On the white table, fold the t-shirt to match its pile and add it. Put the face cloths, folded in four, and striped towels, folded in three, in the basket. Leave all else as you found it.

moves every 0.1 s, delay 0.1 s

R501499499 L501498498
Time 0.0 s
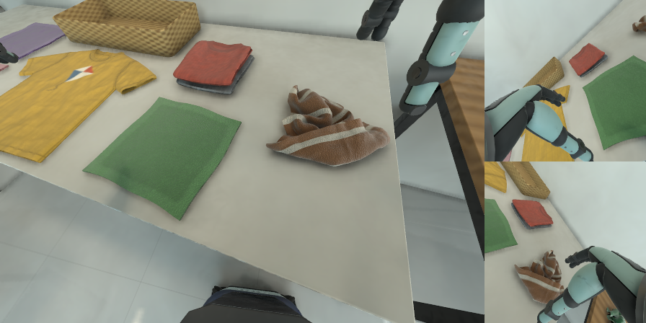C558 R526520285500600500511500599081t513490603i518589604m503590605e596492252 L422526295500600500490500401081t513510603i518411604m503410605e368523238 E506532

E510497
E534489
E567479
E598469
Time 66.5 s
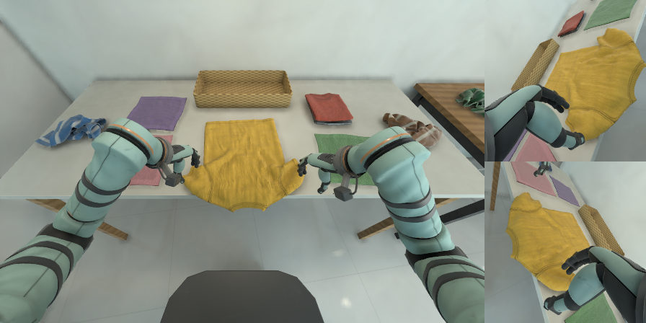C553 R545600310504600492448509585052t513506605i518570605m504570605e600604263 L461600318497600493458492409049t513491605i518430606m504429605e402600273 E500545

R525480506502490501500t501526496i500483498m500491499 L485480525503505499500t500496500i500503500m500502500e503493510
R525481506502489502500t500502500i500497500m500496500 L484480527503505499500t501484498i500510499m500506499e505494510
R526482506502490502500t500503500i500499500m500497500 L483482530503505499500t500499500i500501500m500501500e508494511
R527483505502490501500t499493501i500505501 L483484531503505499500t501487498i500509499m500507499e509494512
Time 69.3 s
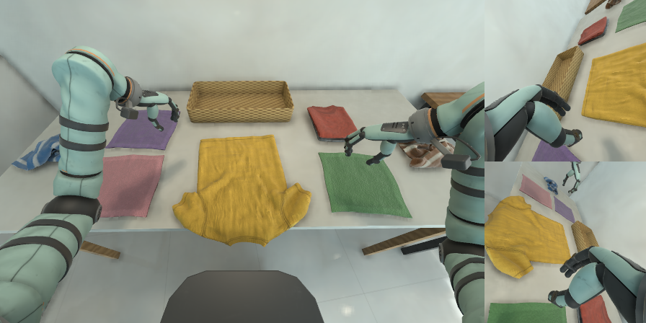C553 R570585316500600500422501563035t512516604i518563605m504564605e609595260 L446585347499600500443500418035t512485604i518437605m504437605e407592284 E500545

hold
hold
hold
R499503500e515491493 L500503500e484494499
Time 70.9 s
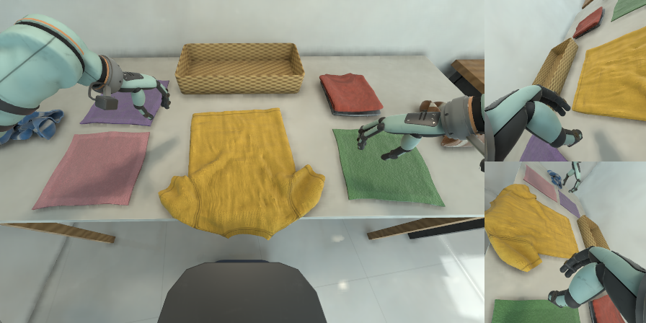C559 R570579304501600500423501563035t512516604i518563605m504564605e633548234 L445579335499600501443500418035t512485604i518437605m504437605e378557270 E500545

hold
R500499500 B505500500
L500499499 B515500500
B522500500
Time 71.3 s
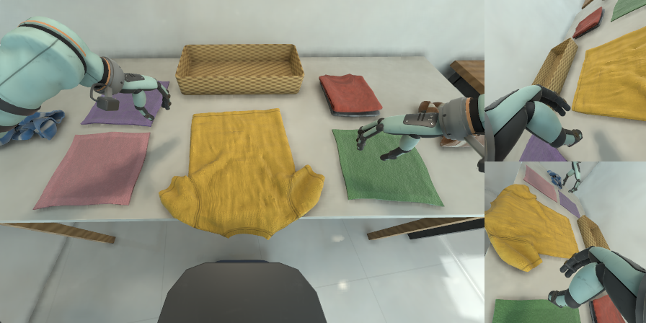C559 R570579305501600500423501563035t512516604i518563605m504564605e633549237 L445579336499600501443501418035t512485604i518437605m504437605e378557273 E500545

R500501503500500500500 B520500500
R500500501 B511500500
hold
hold
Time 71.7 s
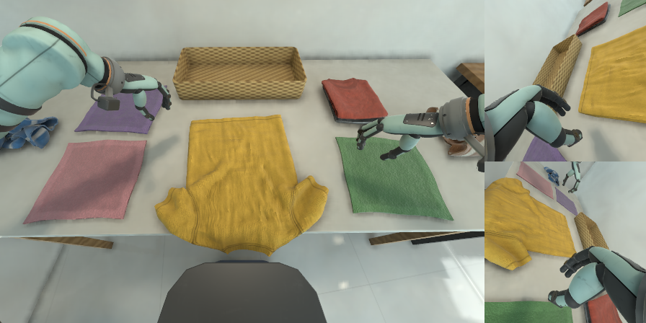C559 R570580303501600499423501563035t512516604i518563605m504564605e633548231 L446580334499600500443499418035t512485604i518437605m504437605e378556268 E500545

hold
hold
hold
hold
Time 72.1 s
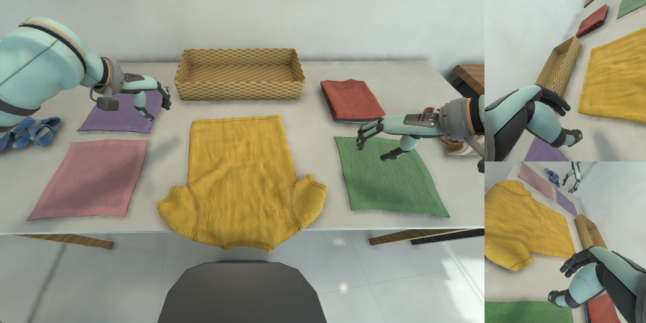C559 R570580305501600500423500563035t512516604i518563605m504564605e633549235 L446579336499600501443500418035t512485604i518437605m504437605e378557271 E500545

hold
hold
hold
R499499501500499500500 L505499496500501500500
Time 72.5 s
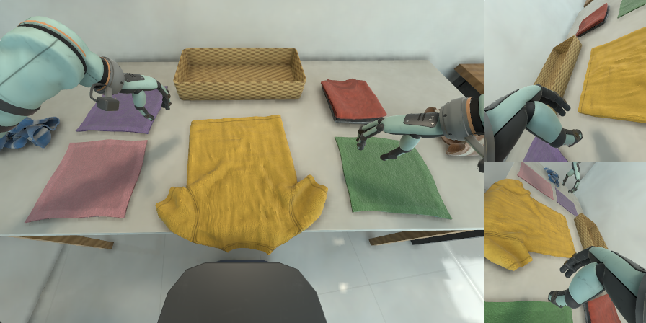C559 R570580304501600500423500563035t512516604i518563605m504564605e633549234 L446579335499600501443500418035t512485604i518437605m504437605e378557271 E500545

R497499505500498500500t500501500 L511499493500503500500t500499500
R495499508500497500500i500499500m500499500 L517499490500505500500m500501500
R494499511500496500500 L523499486500506500500t500500501m499500500
R493499513500495500500t501505500i500497500 L528499482500508500500t500495500i500503500m500502500
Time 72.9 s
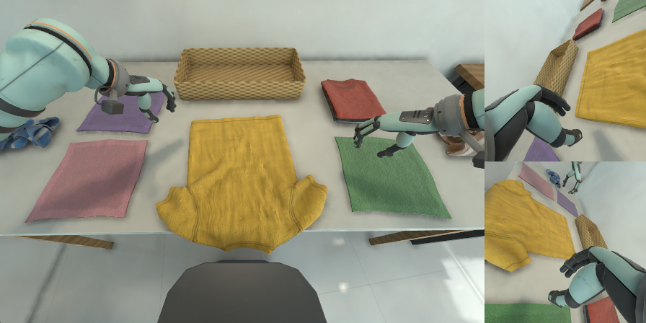C559 R569580307501600500420501560034t512516604i518563605m504563605e632548239 L451580332499600501439500421035t513484604i518437605m504437605e380557273 E500545

R491499515501494500500t500501500i500499500m500499500 L532499481500509499500t500499500i500501500m500501500
R490499516501494501500t500506499i500497500m500498500 L533500481499509499500t500494499i500503500m500502500
R490500516500494501500t500499500i500499500 L533501481500509500500t500501500i500500501m500501500
R489501516500493500500 L532501481500509500500
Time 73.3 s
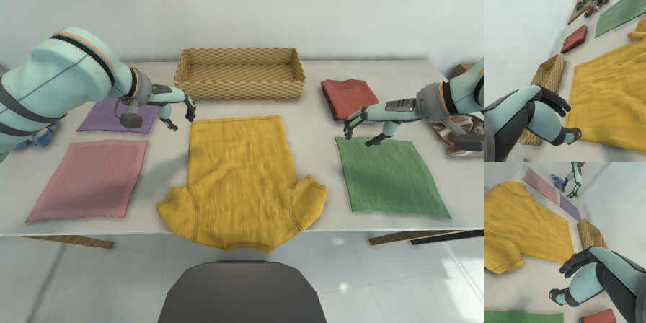C559 R565580315500600500415500553028t513520604i518560605m504561605e629553249 L466580324499600501429500430029t513481604i518439605m503439605e386558279 E500545

R488501517501494500500t500498500m499500500 L532501482499509499500e520509517
R488501517501494500500m500499500 L533501482499509499500t500501500e522510517
R488501517500494500500t500501500 L533501483500509500500i500501499
R488501516500494500500t500505500i500497500m500499500 L532501484500509500500
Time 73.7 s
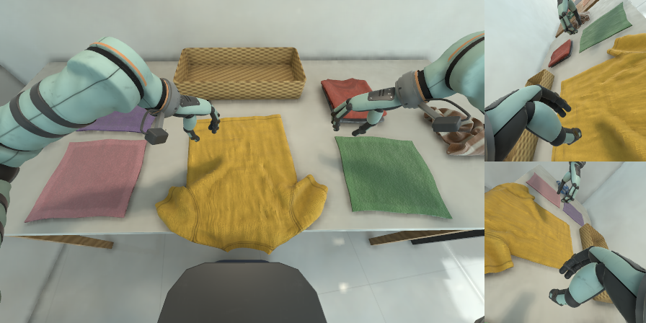C559 R560581322500600500410500544029t513518604i518560605m504560605e624558260 L480581316499600500420500440031t512482604i518438606m503439605e395561286 E500545

R487502516501494500500t500501500i500499500m500499500 L532502484500509499500i500502499
R487502517501494500500t500507499i500495499m500497500 L532502484500509499500t500499500i500501500m500501500
R487502517501494500500t500499500i500500501m500499500 L532502484500509499500t501500500i500499500m500499500
R486502517501494500500t500503500i500498500 L532503485500509499500t501494499i500502500m500502500
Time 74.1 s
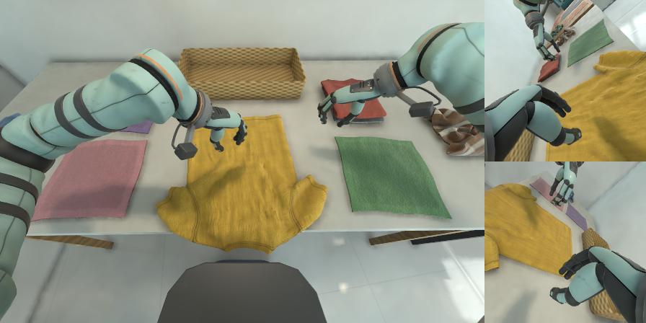C559 R554583330500600500406500535022t513523604i518557605m504558605e617561270 L495583309499600500412500452030t513482604i518440605m503439605e407563293 E500545

R486502518500494500500t500498500i500501500 L532503486500509499500t500499500i500501500m500501500e530510510
R486503518500494500500t500498501m500500501 L532503486500509500500t500494499i500504499m500502499e531510509
R486504517501494500500m500499500 L531504487500509500500t500502500i500499500m500500501
R486506517501494500500t500499500 L531506487500509499500t500502501m500500501
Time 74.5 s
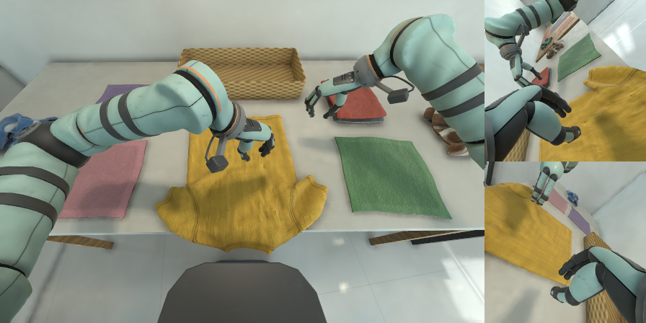C559 R549584338500600499404500527023t513522604i518557605m504559605e611563277 L508584304499600500407500463026t513479604i518442605m503440605e417565296 E500545

R485508518501494500500 L532507487500508499500i500498501
R484511518501494500500 L531509488500508499500
R483513519501494500500 L531512489500509499500
R483515519500494500500 L531514489500509500500e530516497
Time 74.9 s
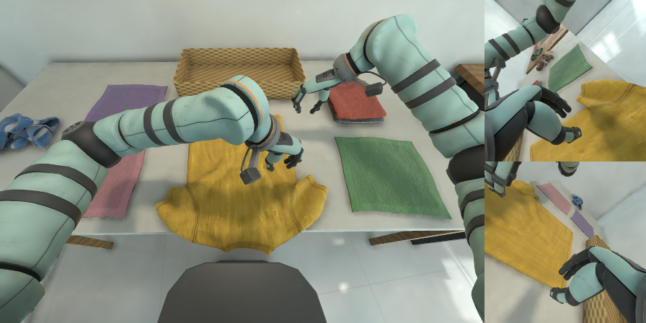C559 R542590347500600500401500517024t513521604i518558605m504558605e598566286 L524589298500600500403500477028t513481605i518440605m503440606e433569298 E500545

R483517518500494500500 L531515489500508500500
R483518518501494500500 L531516489500508499500
R483519518501494500500 L530516490501508499500
R484518517501495500500 L527515492501507499500
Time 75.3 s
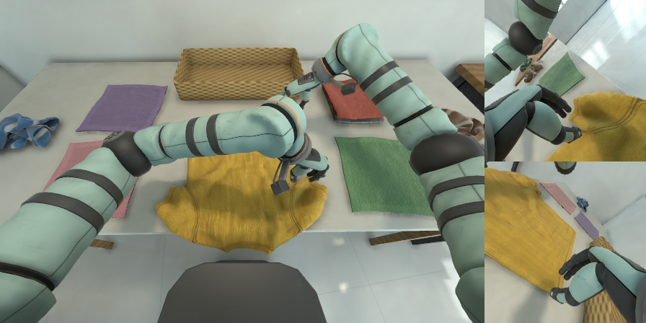C559 R535598356500600499400500507024t513521604i518558605m504558605e585568293 L538597294499600500400499490028t513481605i518440605m503440606e447574296 E500545

R486515515501496500500 L523513493500507499500
R488511511501497499500 L517510494500505499500
R492507506501498499500 L511506496500503500500
R496502502501499500500 L505502497
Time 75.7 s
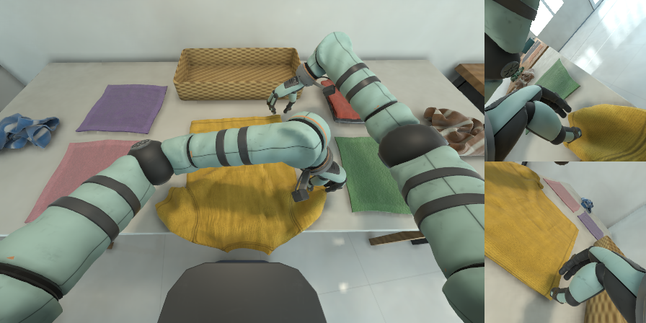C559 R529605362500600499400500501024t513521604i518558605m504558605e575567296 L547602291500600500400500499028t513481605i518440605m503440606e453577294 E500545

hold
hold
hold
hold
hold
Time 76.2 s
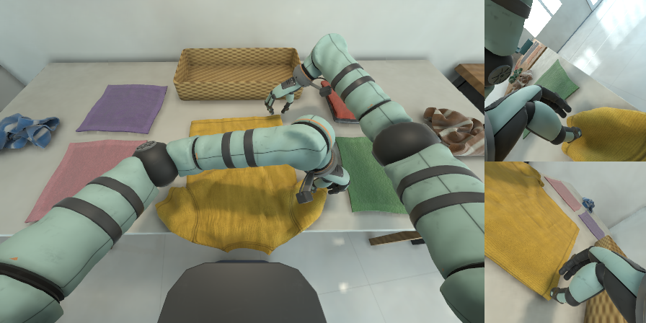C559 R529606363500600500400500500024t513521604i518558605m504558605e573567297 L548603291500600500400500500028t513481605i518440605m503440606e455577294 E500545

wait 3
R499501498 L499501500
R498503498 L499505500
R498506497 L500508499
R498508496 L500510499
R497509496 L500512499
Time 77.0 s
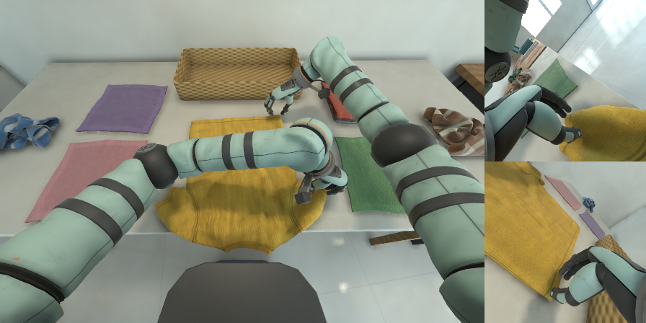C559 R528608363500600500400500500024t513521604i518558605m504558605e573568297 L549606291499600500400499500028t513481605i518440605m503440606e455578293 E500545

R497509497 L500512499
R498507497 L500509500
R498504497 L500505500
L500502499
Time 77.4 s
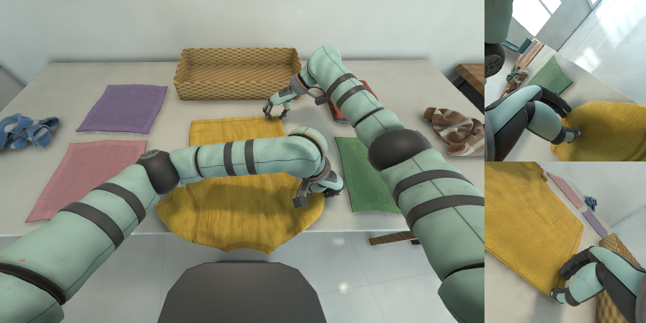C559 R528612362500600500400500500024t513521604i518558605m504558605e573570296 L549611291500600500400500500028t513481605i518440605m503440606e455581291 E500545

hold
hold
hold
R499499498
R499500498 L499500499
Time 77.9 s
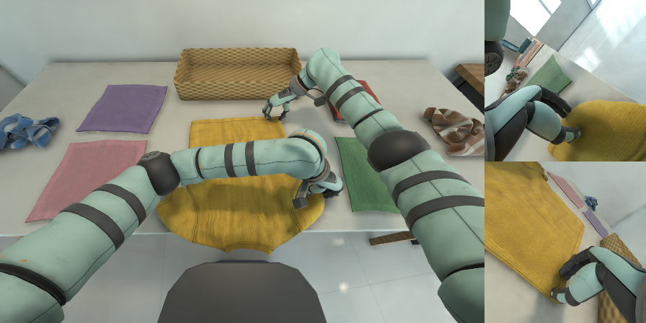C559 R527613362500600500400500500024t513521604i518558605m504558605e573571296 L549612291500600500400500500028t513481605i518440605m503440606e455582291 E500545

R499501499 L499501499
R500502499 L499501499
R500502498 L499501499
R500502498 L499501499
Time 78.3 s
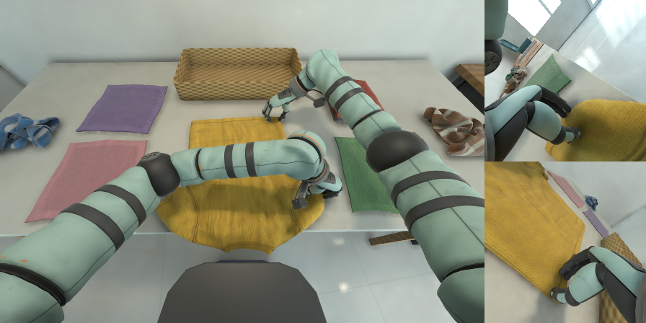C559 R527614363499600500400499500024t513521604i518557605m504557605e573571296 L549613291500600500400500500028t513481605i518440605m503440606e455583291 E500545

R500503498i500501501m500501501
hold
R500502499t501505499i500498500m500499500 L499500500t500498500i500502500m500502500
R499502499t502519495i500489497m500494498 L498500500
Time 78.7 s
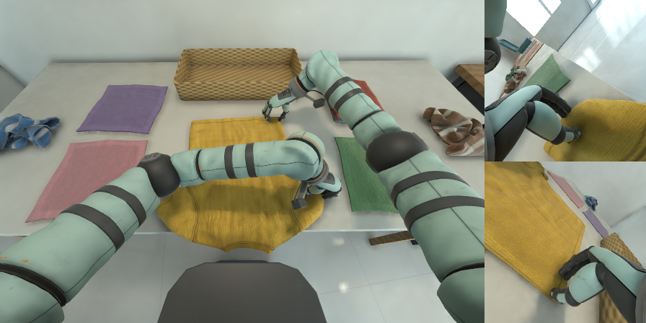C559 R527614363499600500400499500023t513521604i517557605m504557605e572571296 L549614292500600500400500500028t513481605i518441605m503441606e454583291 E500545

R498502498t504533486i499479492m500489496 Lt500497500
Rt505538477i499474487m500486494 L498500500t501483495i500510497m500506498
R499500499t505529480i500478488m500488495 L498500499t503468487i499520493m500511496
R498500499t504527483i500479490m501491497 Lt506459475i499528486m500516493
